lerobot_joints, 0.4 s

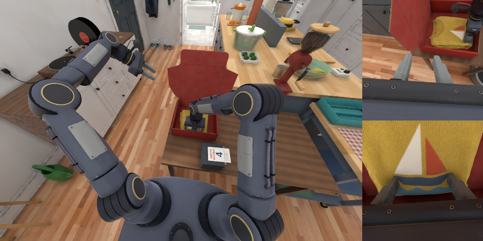R joints -29 53 -7 91 -17 45 38, 475 -6 26, 0 1 -100, 0 -100 -1, 90. L joints 28 35 35 55 1 78 -91, 608 248 323, 27 -64 -72, -96 -14 -24, 39. Torso joints 422. Base. Camera 47 13 688, 60 9 -80, 15 -99 0
{"right_j1.pos": -29.5, "right_j2.pos": 53.3, "right_j3.pos": -7.3, "right_j4.pos": 91.2, "right_j5.pos": -17.1, "right_j6.pos": 45.2, "right_j7.pos": 37.8, "right_grip.pos": 82, "left_j1.pos": 28.0, "left_j2.pos": 35.5, "left_j3.pos": 35.4, "left_j4.pos": 54.8, "left_j5.pos": 1.3, "left_j6.pos": 78.4, "left_j7.pos": -91.4, "left_grip.pos": 36, "t1.pos": 421.7, "forward.pos": 0.0, "left.pos": 0.0, "turn_left.pos": 0.0}

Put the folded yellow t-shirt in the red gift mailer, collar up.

{"right_j1.pos": -28.8, "right_j2.pos": 54.2, "right_j3.pos": -7.2, "right_j4.pos": 89.1, "right_j5.pos": -17.0, "right_j6.pos": 46.2, "right_j7.pos": 37.0, "right_grip.pos": 82, "left_j1.pos": 25.2, "left_j2.pos": 40.8, "left_j3.pos": 35.5, "left_j4.pos": 46.1, "left_j5.pos": 0.0, "left_j6.pos": 81.2, "left_j7.pos": -94.1, "left_grip.pos": 36, "t1.pos": 421.6, "forward.pos": 0.0, "left.pos": 0.0, "turn_left.pos": 0.0}
